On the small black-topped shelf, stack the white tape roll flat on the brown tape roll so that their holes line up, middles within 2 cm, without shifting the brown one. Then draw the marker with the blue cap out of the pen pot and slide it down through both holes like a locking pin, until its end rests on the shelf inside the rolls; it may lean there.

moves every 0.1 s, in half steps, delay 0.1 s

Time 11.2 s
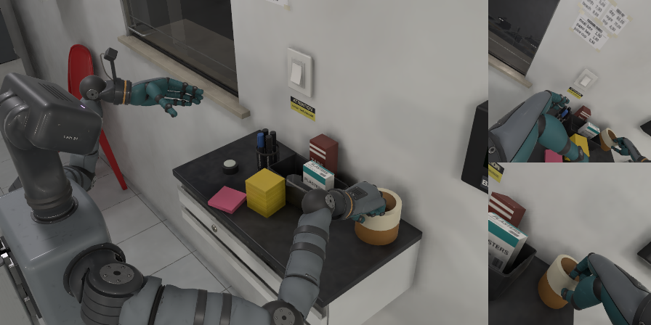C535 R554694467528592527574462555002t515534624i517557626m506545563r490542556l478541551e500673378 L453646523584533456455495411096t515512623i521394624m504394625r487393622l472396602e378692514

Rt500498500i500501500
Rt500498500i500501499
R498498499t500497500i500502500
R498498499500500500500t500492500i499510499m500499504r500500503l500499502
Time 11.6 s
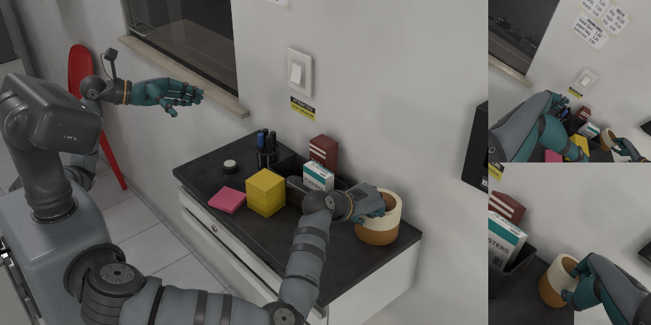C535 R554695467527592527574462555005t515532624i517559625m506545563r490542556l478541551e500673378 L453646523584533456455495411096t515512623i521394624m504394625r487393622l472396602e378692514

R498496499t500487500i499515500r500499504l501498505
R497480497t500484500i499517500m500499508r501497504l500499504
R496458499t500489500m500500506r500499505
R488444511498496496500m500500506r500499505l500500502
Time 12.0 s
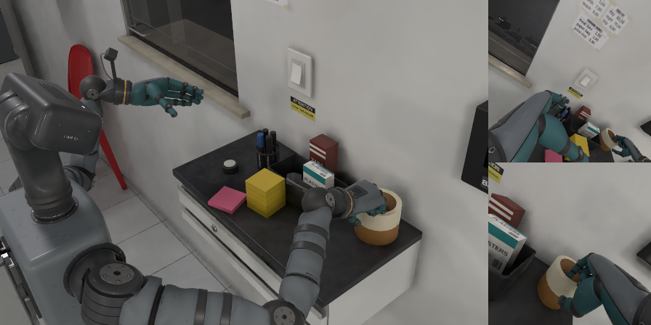C535 R554694467527592527574462555024t515520624i516574625m506543568r490541560l478540555e500673378 L453646523584533456455495411096t515512623i521394624m504394625r487393622l472396602e378692514

R473438529498488490500
R456452549496482486500m500500502
R441472566494480482500m500500501r500500502l501500502
R436484575494478479500
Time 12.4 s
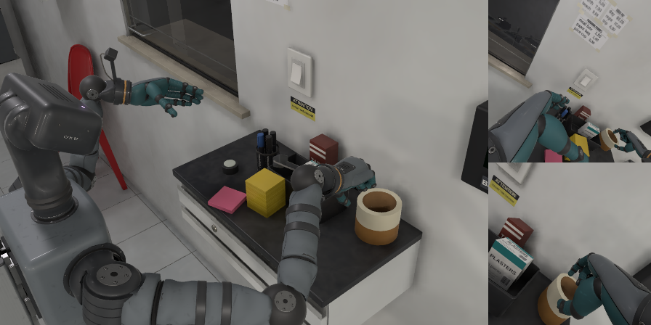C535 R547681476532591527565458563032t515514624i515579625m506543574r490540565l478540557e501668382 L453646523584533456455495411096t515512623i521394624m504394625r487393622l472396602e378692514

R435486576495474478500
R435488573495474478500l500499501
R436488572494474476500
R439488569493474478500
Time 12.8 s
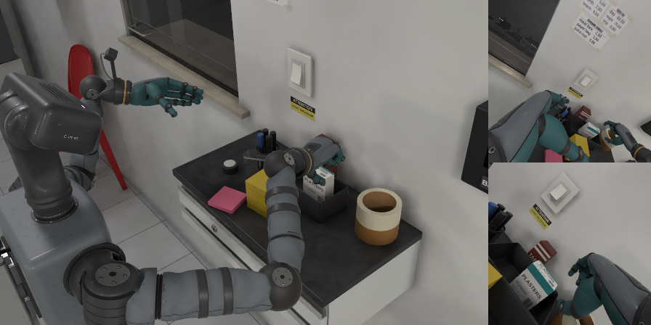C535 R533678493542586530544452576032t515514624i515579625m506543574r490540566l479539559e501667393 L453646523584533456455495411096t515512623i521394624m504394625r487393622l472396602e378692514

R439488569494474479500
R439488569495474478500e487478549
R439488569495474478500e486462551
R439486569494476479500e480462551
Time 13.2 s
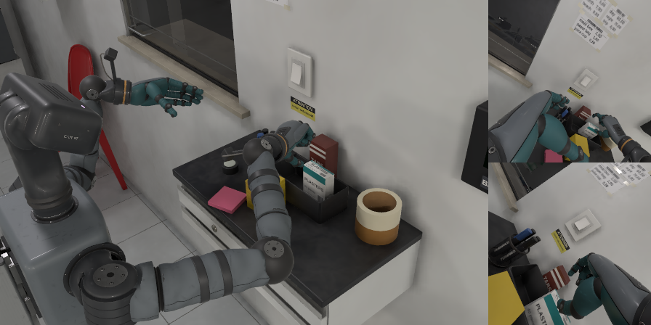C535 R520676510550579535519451585032t515514624i516579625m506543574r490540566l478539559e498663405 L453646523584533456455495411096t515512623i521394624m504394625r487393622l472396602e378692514

R436486569494476479500e475460557
R435488570494476479500e466448558
R439488569496476480500e461450558
R444488563497480485500e456462557
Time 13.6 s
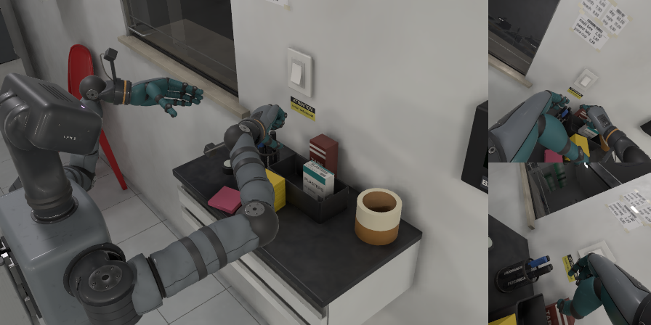C535 R507673527555573541495454589032t515514624i516579625m506543574r490540566l478539559e493653417 L453647523584533456455495411096t515512623i521394624m504394625r487393622l472396602e378692514

R451490555498484487500
R466502537499490492500
R479518519
R490518505
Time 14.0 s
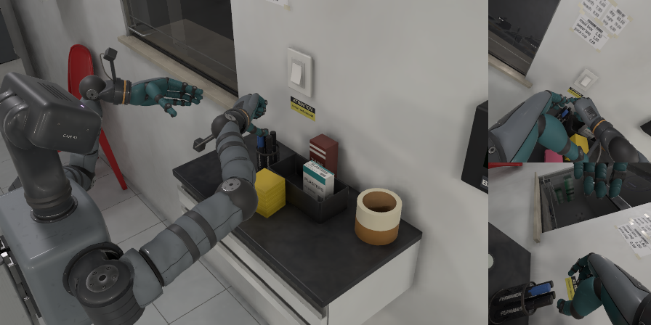C535 R498672538557569545483457589032t515514624i516579625m506543574r490540566l478539559e484648428 L453646524584533456455495411096t515512623i521394624m504394625r487393622l472396602e378692514

R497508497500500500500
R498500496
hold
hold
hold
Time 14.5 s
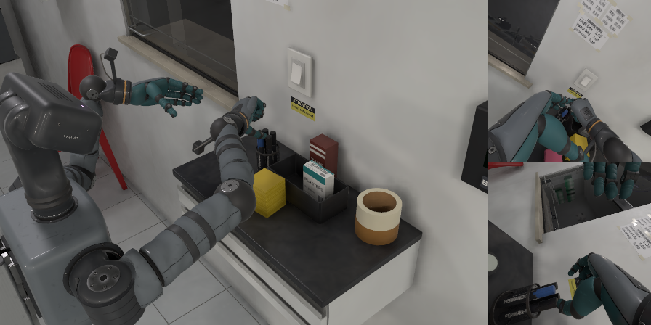C535 R497674539557569545483457589032t515514624i516579625m506543574r490540566l478539559e483649429 L453646523584533456455495411096t515512623i521394624m504394625r487393622l472396602e378692514

hold
hold
R500500494
R499500492
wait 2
R500514494t500501500i499499500
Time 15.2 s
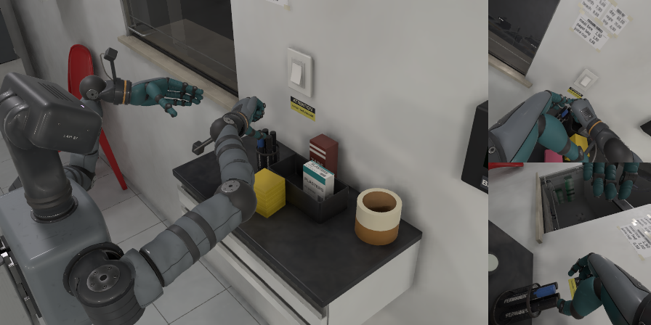C535 R497675539557569545483457588032t515514624i516579625m506543574r490540566l478539559e484649429 L453646523584533456455495411096t515512623i521394624m504394625r487393622l472396602e378692514

R498530493t500505500i499495500
R498538493501498498500i500495500
R500538494t500505500i500495500
R498532496t500504500i500495500
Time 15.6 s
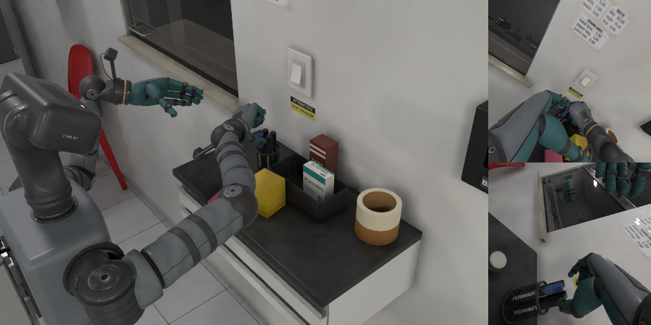C535 R497680539557569545482457588027t515517624i515575625m506543574r490540566l478539559e484653428 L453646523584533456455495411096t515512623i521394624m504394625r487393622l472396602e378692514

R497520497t500504500i500495500
R497510497t500504500i500494500
Rt500504500i500494500
R500500494t500504500i500494500
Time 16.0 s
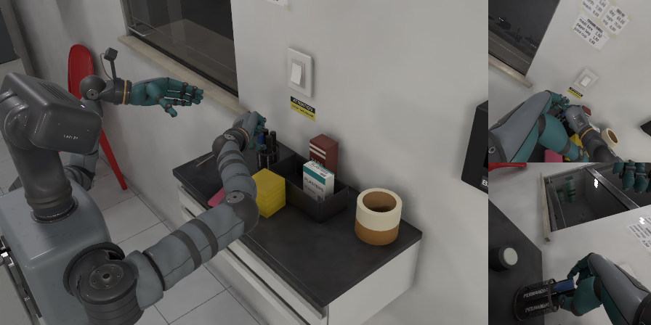C535 R497685539557568546482456588020t515522624i515570626m506543574r490540566l478539559e484656428 L453646523584533456455495411096t515512623i521394624m504394625r487393622l472396602e378692514

Rt500504500i500494500
Rt500504500i501494500
Rt500504500i501494500
Rt500504500i501494500
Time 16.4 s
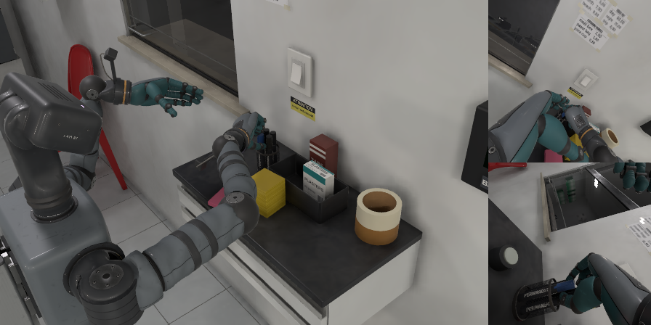C535 R497685539557568546482456588012t515527624i515562626m506543574r490540566l478539559e484656428 L453646523584533456455495411096t515512623i521394624m504394625r487393622l472396602e378692514

Rt499505500i500494500
Rt500502500i500496499
Rt501507498i501493497m500500498r500500498l501501498
Rt501508498i501492497m500500497r500500497
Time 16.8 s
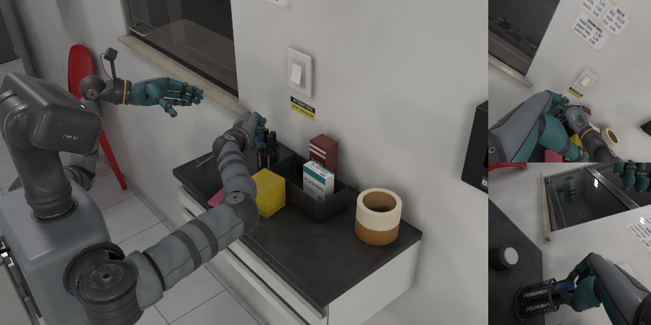C535 R497685539557569546482456588008t515529625i516559627m506543574r490540566l478539559e484656428 L453646523584533456455495411096t515512623i521394624m504394625r487393622l472396602e378692514

Rt501511497i501491497m500500497r500500497l501501497
Rm500500497r500500497
Rm500500497r500500497l500500498
R498488496m500500497r500500497l500500498
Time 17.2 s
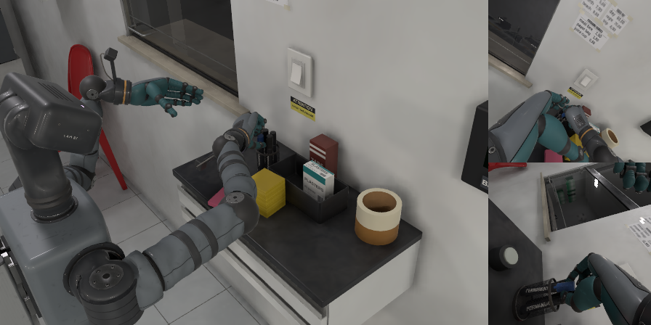C535 R497685539557569546482456588006t515530624i516557625m506544571r490540563l479540556e484656428 L453646523584533456455495411096t515512623i521394624m504394625r487393622l472396602e378692514

R498464496i501491497m500500497r500500497l500500498
R498438496m500500497r500500497l500501498
R500416494m500500497l500501498
R500402494t501510497m500500497r500501498l500501498
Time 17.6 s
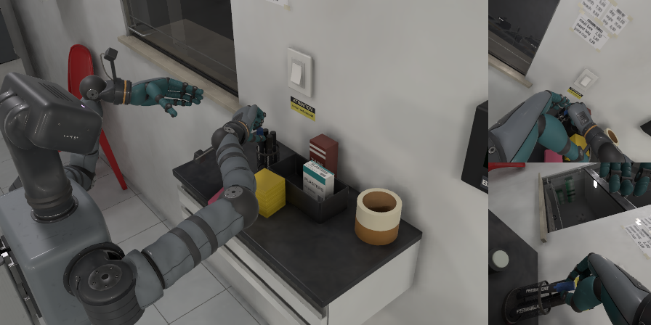C535 R497678539557569546482456588006t515530624i516557625m506544567r490540560l479540554e484651428 L453646523584533456455495411096t515512623i521394624m504394625r487393622l472396602e378692514

R498392496
R506398487500504500500t501510498m500501498r500501498l500501498
R527416465497512500500
R549444445497518500500
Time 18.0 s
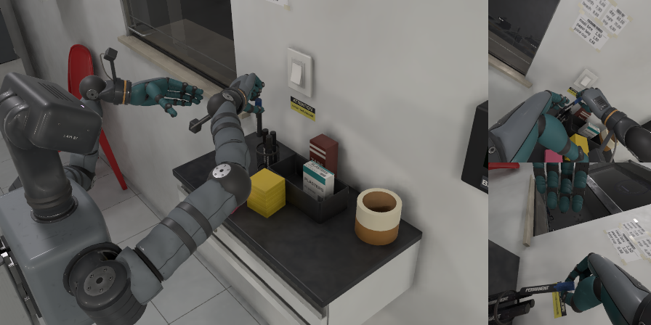C535 R497656538557569545483457588006t515530624i516557625m507544564r490541558l478541552e481638428 L453646523584533456455495411096t515512623i521394624m504394625r487393622l472396602e378692514

R566476432497522500500r500502499
R573500423496526502500
R575508422494528500500
R573508423494528500500e525504464
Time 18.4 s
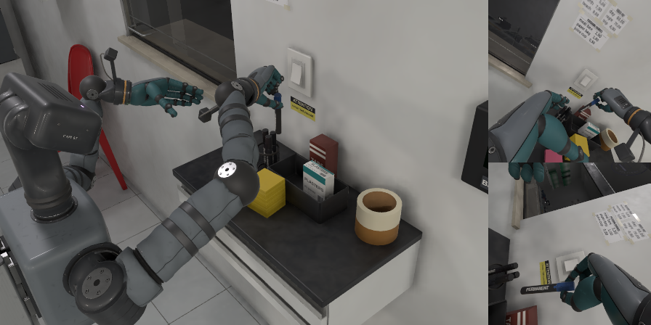C535 R511649524563570533498459591006t515530625i516557625m507545563r490542556l478542551e487632419 L453646523584533456455495411096t515512623i521394624m504394625r487393622l472396602e378692514

R573508423494530500500
R575508422493530502500
R575506422494530500500
R575508422494530500500
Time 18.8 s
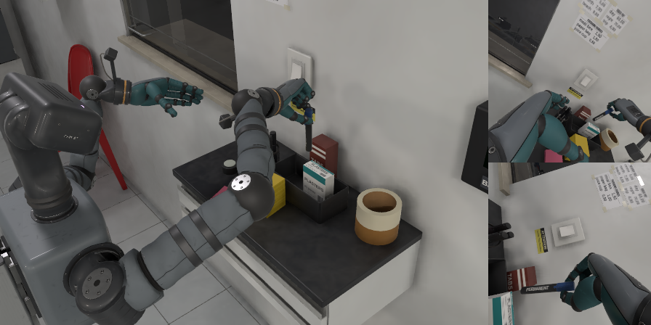C535 R528651507568572515518463591006t515530625i516557625m507545563r490543556l478542551e492632410 L453646523584533456455495411096t515512623i521394624m504394625r487393622l472396602e378692514

R575508422494530500500
R576508423496528502500
R576508423496526502500
R572508425494524500500
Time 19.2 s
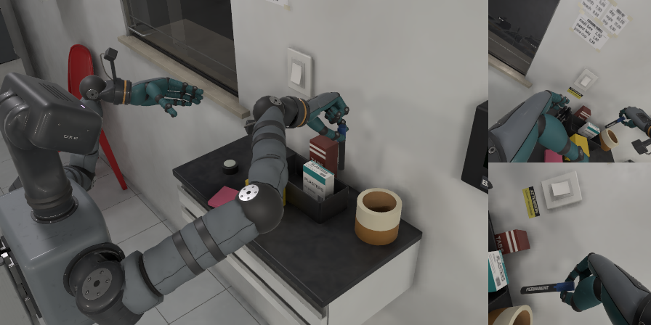C535 R545653490569572497539467586006t515530625i516557625m507545563r490543556l478542551e495632402 L453646523584533456455495411096t515512623i521394624m504394625r487393622l472396602e378692514

R564508431494520500500
R552510445497516500500
R533520465
R514524480
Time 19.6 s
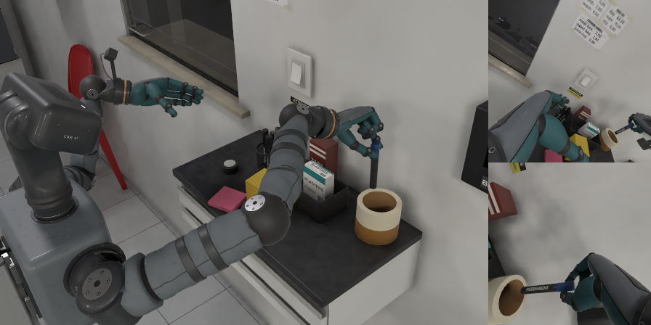C535 R560655475567573484552470580006t515530625i516557625m507545563r490543556l478542551e497634398 L453646523584533456455495411096t515512623i521394624m504394625r487393622l472396602e377692514

R503516490
hold
hold
hold
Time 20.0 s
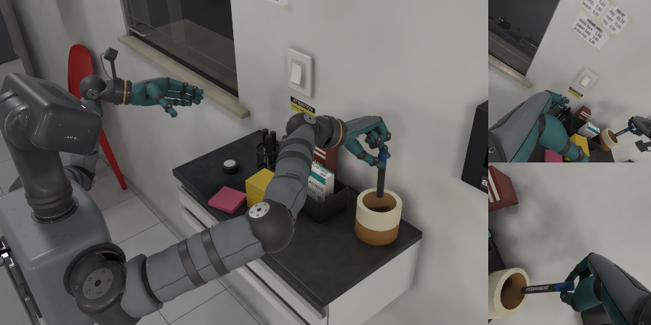C535 R562659472567573484552470580006t515530625i516557625m507545563r490543556l478542551e498635396 L453646523584533456455495411096t515512623i521394624m504394625r487393622l472396602e377692514

hold
hold
R498498499
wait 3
R499520502499500502500
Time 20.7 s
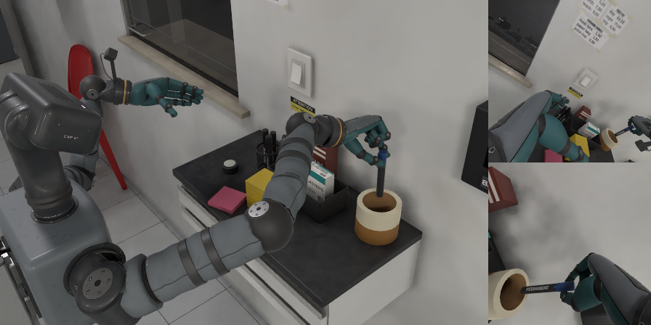C535 R562659473567573484552470580006t515530625i516557625m507545563r490543556l478542551e498635396 L453646523584533456455495411096t515512623i521394624m504394625r487393622l472396602e377692514

R502540507
R503556508497502503500
R503566503496502505500
R498570499495500503500
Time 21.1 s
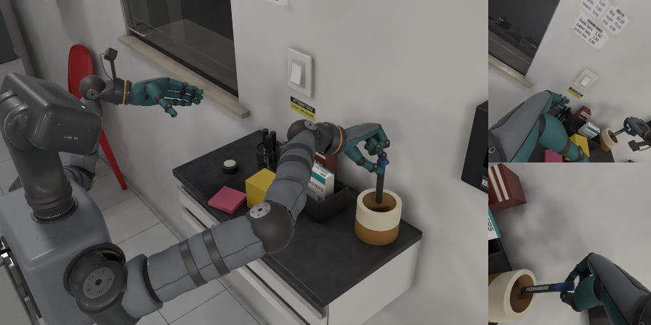C535 R562666475566573482553472580006t515530625i516557625m507545563r490543556l478542551e498638398 L453646523584533456455495411096t515512623i521394624m504394625r487393622l472396602e377692514

R498564496
R498556496
R498546496
R498534496500500503500
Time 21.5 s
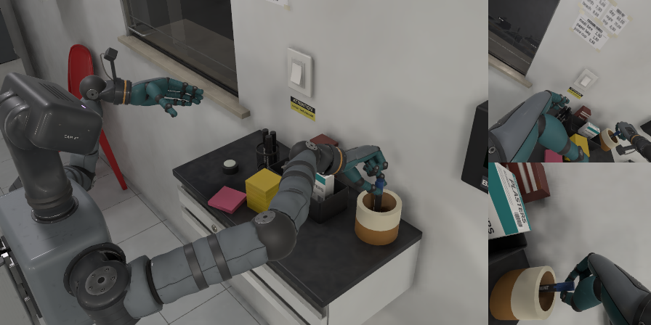C535 R563681475565574480554474580006t515530625i516557625m507545563r490543556l478542551e499644399 L453646523584533456455495411096t515512623i521394624m504394625r487393622l472396602e377692514

R498524496
R498512496
hold
hold
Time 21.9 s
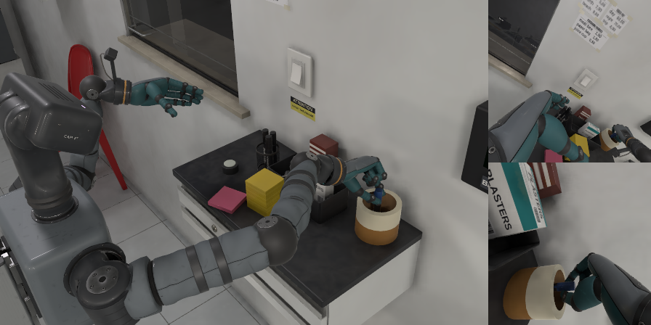C535 R562686475564575480554475580006t515530625i516557625m507545563r490543556l478542551e500647400 L453646523584533456455495411096t515512623i521394624m504394625r487393622l472396602e377692514

hold
hold
R500502497
Rt502510497i501492498m500500499r499501500
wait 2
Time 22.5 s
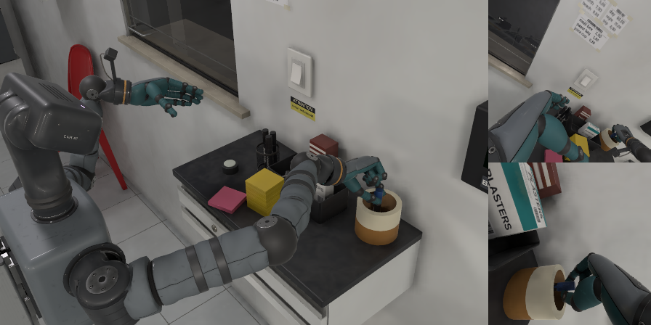C535 R563687475564575480554475580003t515532624i516556625m507545563r490543556l478542551e500647400 L453646523584533456455495411096t515512623i521394624m504394625r487393622l472396602e377692514

Rt500500501i500503500m500500502r500499502l500499501
R498500496t499493502i499509501m500499507r501498506l500499503
Rt499488502i498514501m500499505r500499505l501497505
Rt499486501i498515501m500497505r500497504l501498505
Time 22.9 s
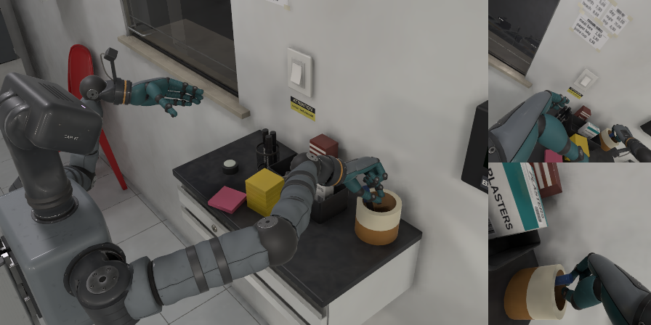C535 R563687475564575480554475580001t516534624i516557625m507544567r490542560l478541553e500647400 L453646523584533456455495411096t515512623i521394624m504394625r487393622l472396602e377692514

Rt500491500m500499504r500498504
Rt500497500m500499504
Rl500500502
R498498496m500500502r500500502
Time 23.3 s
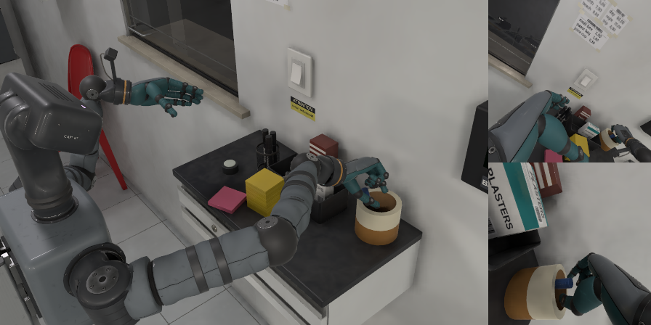C535 R563687475564575480554475580017t515524624i515569625m507542571r490539564l479539557e500647400 L453646523584533456455495411096t515512623i521394624m504394625r487393622l472396602e377692514

R498480496t500495500i500506500
R498456496t500489500i500511500m499501501r500501501l501500502
R497434495t500486500i500514500m499501501
R494422495i500509500
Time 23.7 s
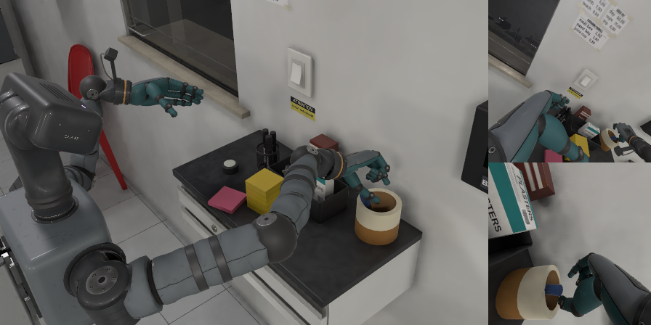C535 R563681475564575480554475580028t515517625i515577625m506543573r490540566l479539559e499645399 L453646523584533456455495411096t515512623i521394624m504394625r487393622l472396602e377692514

R488418490
R479420485
R474430478
R471444475
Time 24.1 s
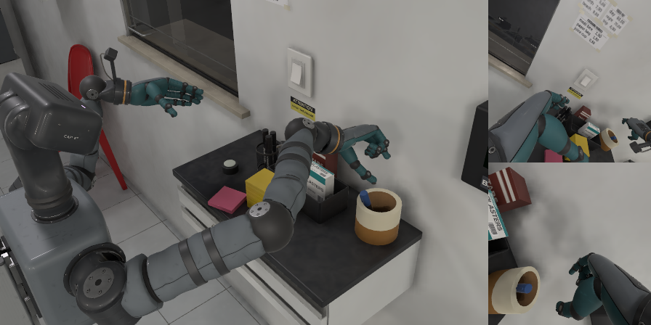C535 R559663473564575481554475580039t515510624i515584625m506543574r490540566l479539560e498637397 L453646523584533456455495411096t515512623i521394624m504394625r487393622l472396602e377692514

R474458478
R480468483
R488482490
R495494493
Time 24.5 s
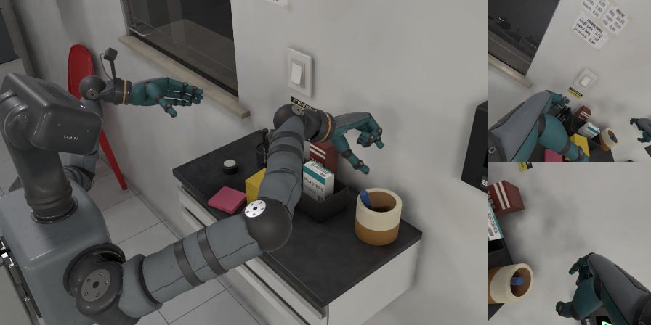C535 R554655469564575481554475580039t515510624i515584625m506543574r490540566l479539560e497632393 L453646523584533456455495411096t515512623i521394624m504394625r487393622l472396602e377692514

hold
hold
hold
hold
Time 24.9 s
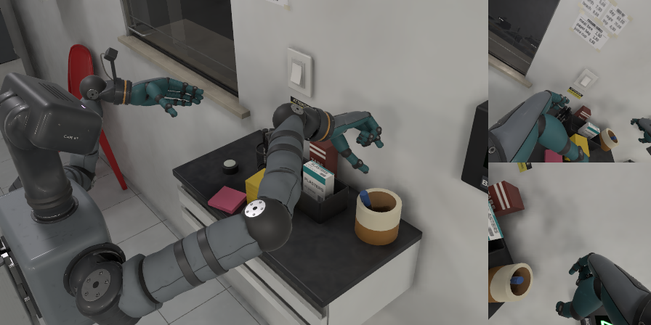C535 R554654469564575480554475580039t515510624i515584625m506543574r490540566l479539560e497631392 L453646523584533456455495411096t515512623i521394624m504394625r487393622l472396602e378692514

hold
hold
hold
hold
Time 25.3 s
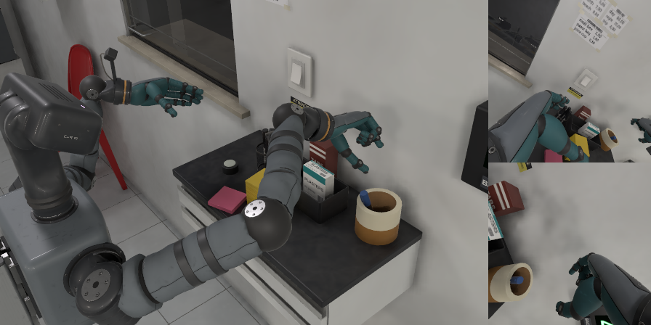C535 R554654469564575480554475580039t515510624i515584625m506543574r490540566l479539560e497631392 L453646523584533456455495411096t515512623i521394624m504394625r487393622l472396602e377692514

done
